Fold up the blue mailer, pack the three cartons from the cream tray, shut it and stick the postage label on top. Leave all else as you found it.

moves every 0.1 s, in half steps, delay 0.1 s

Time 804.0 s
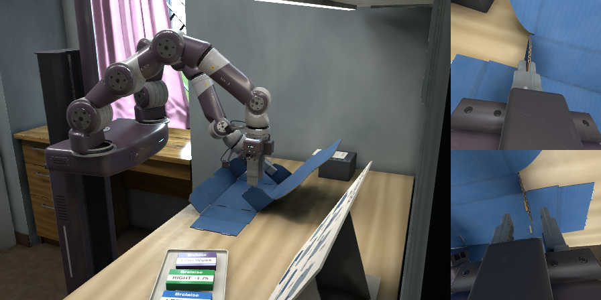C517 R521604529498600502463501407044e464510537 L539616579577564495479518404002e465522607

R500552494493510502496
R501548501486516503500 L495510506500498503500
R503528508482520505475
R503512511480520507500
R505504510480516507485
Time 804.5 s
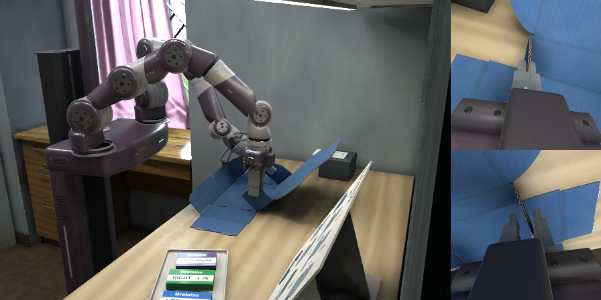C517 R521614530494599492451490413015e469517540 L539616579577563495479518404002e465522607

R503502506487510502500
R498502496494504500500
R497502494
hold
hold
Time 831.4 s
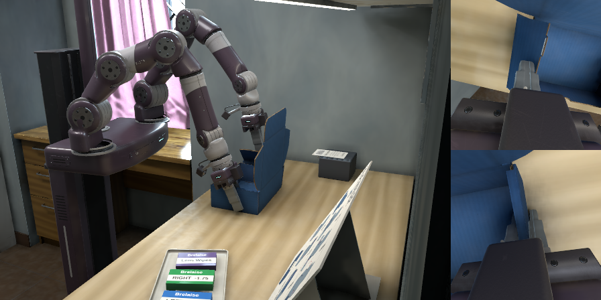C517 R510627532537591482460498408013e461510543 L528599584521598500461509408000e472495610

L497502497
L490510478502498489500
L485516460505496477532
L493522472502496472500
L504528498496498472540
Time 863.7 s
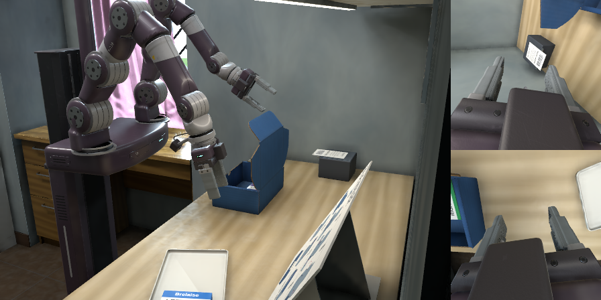C517 R495601497528596497477504403067e440492522 L537562607576555465450584523065e447479635

R477504379494492486500
R476506381494492486500
R475508382494492489500
R472510382494494492500
R471512384495494493500
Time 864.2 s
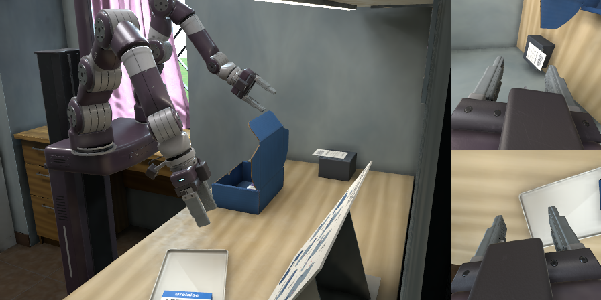C517 R489604464539592497485503401067e435500503 L537562607576555465450584523065e447479635

R468514387497494494500
R465516387496496496500
R465518387496496496500
R464520391497496494500
R469518412
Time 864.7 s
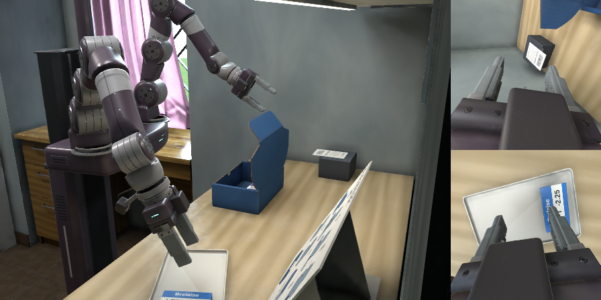C517 R481608433543590498491502400067e430516485 L537562606576555465450584523065e447479635

R476514437497498497500
R487506469
R494500492
hold
hold
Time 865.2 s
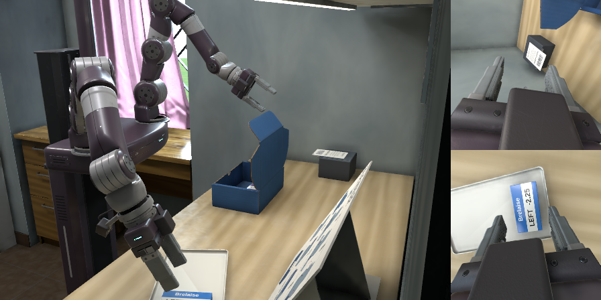C517 R478611424544590497492501400067e428522480 L537562607576555465450584523065e447479635

hold
hold
R500496503
R502496504
hold
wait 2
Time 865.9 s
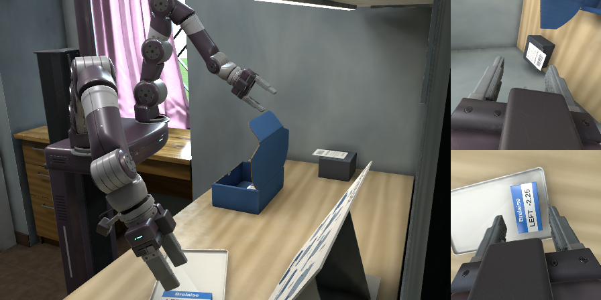C517 R478611424544590497492501400067e428522480 L537562606576555465450584523065e447479635

R501520501500500500497
R504544501
R507556501500502500500
R507554501
R504544501
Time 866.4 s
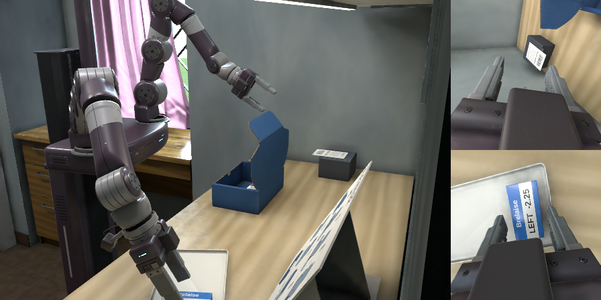C517 R480622424544590498491502400064e430530478 L537562606576555465450584523065e447479635

R503530503
R501514501
hold
R499496501
R499496501499500499480
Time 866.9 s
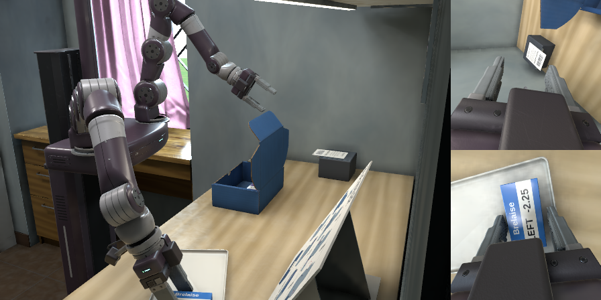C517 R480627424544590497491501400064e431534477 L537562606576555465450584523065e447479635

hold
hold
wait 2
R499496504500500500490
hold
R499486501
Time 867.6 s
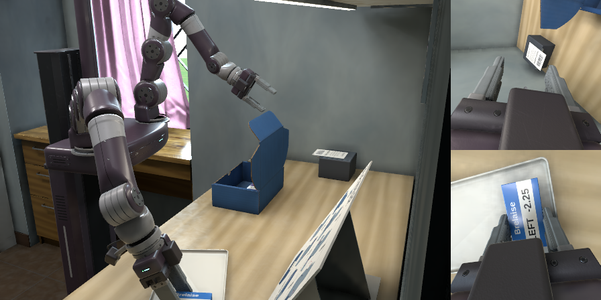C517 R480627424544590497491501400050e431533477 L537562606576555465450584523065e447479635

R499472501
R497448503
R497434503
R500454503
R500484503
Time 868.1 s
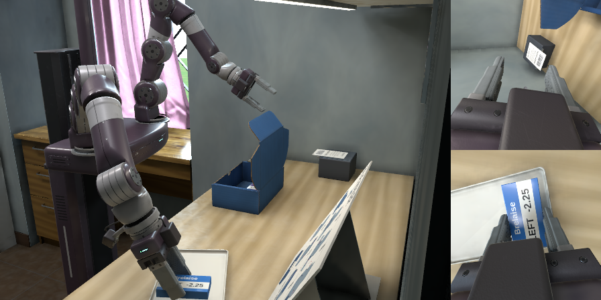C517 R480615424544590497491501400050e430526479 L537562607576555465450584523065e447479635

hold
hold
R502476518500502500500
R506458541500504500500
R513462572500506500500
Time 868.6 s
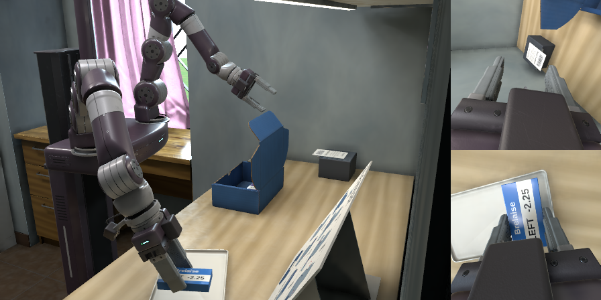C517 R481611428544590496489501401050e430520482 L537562606576555465450584523065e447479635

R520474597500508500500
R522482607501510501500
R522486607501510501500
R522486607501510501500
R521486608501510501500
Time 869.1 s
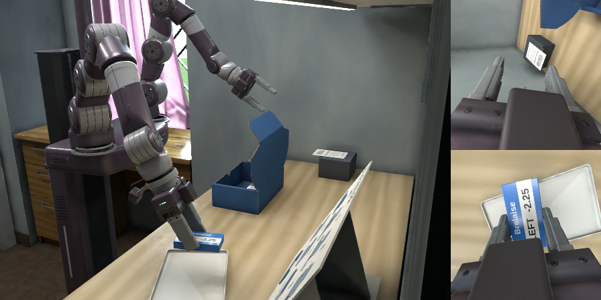C517 R487606455543590491479500402050e434503499 L537562606576555465450584523065e447479635

R521486608503510500500
R522486609503508500500
R522486607500508500500
R521486608500510500500e514470562 Le500502500
R521486608503510500500
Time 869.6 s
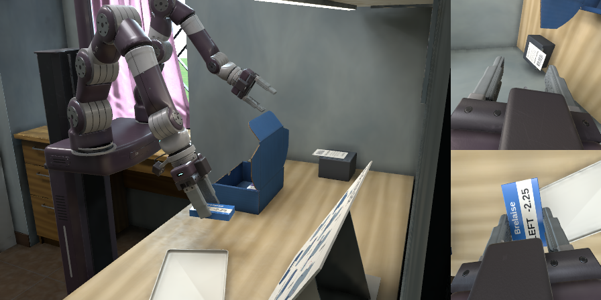C517 R492602485542590486469500405050e437493517 L537562607576555465450584523065e447479635

R521488608503510500500
R522488607501510499500
R522488607501508499500
R523490608503508500500
R529492605501506501500
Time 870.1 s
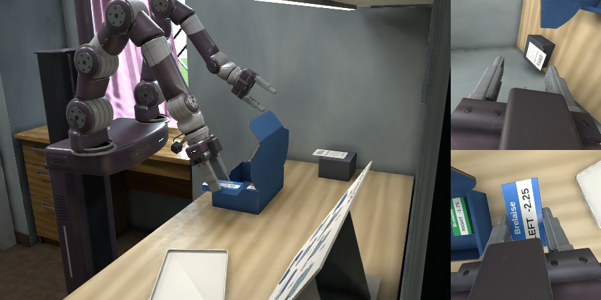C517 R498599514540590483460500408050e438489535 L537562607576555465450584523065e447479635

R540496602501504501500
R547500600501502499500
R550502597
R551510593
R552536577
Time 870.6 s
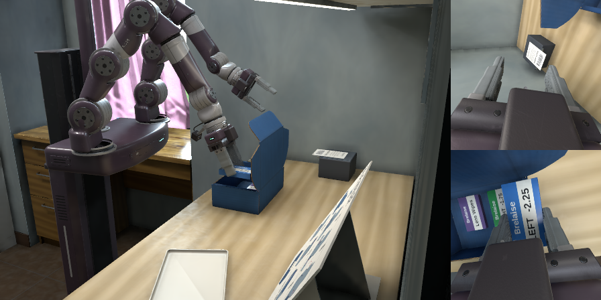C517 R510600541539590481458500409050e446491549 L537562607576555465450584523065e447479635

R549564556
R537584531
R522588515
R509558505e524552503 Le500502500
R501526501501500499511e506528500
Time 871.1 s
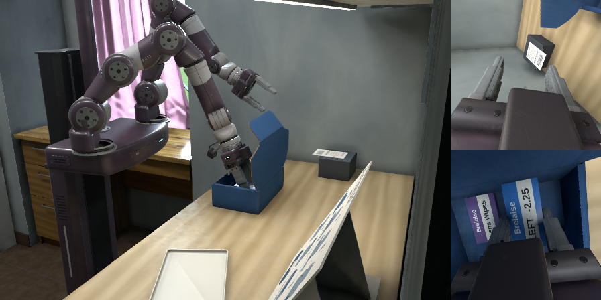C517 R518620550540590482458500409050e460508555 L537562607576555465450584523065e447479635

R497508500
hold
hold
hold
hold
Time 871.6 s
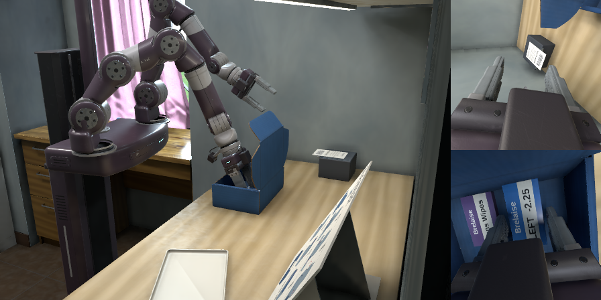C517 R518621550540590482458501409061e460509555 L537562607576555465450584523065e446479635

hold
hold
hold
R497500497
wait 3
R497476500
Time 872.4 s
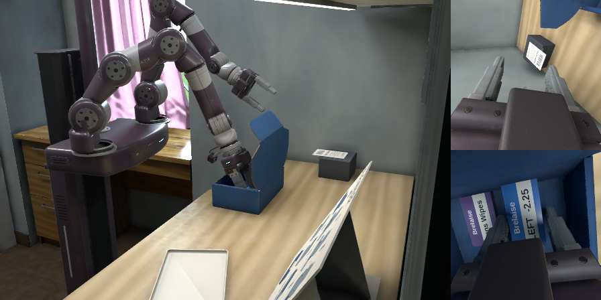C517 R518622549540590482458501409061e460509555 L537562607576555465450584523065e446479635

R496454499
R490442502
R485436505
R483432506
R482438508499498499500
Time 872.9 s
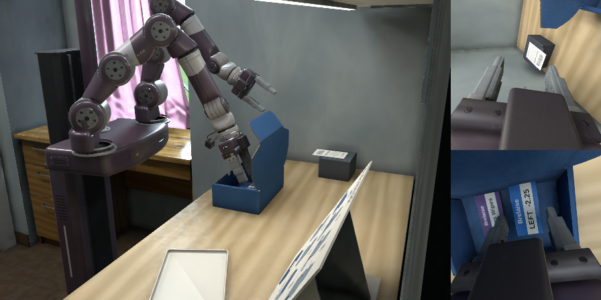C517 R516606550540590482458501409061e452497554 L537562607576555465450584523065e446479635

R470458521497490492500
R459476536494484483500
R458488540492484482500
R465492533495486485500
R481496518497492492500
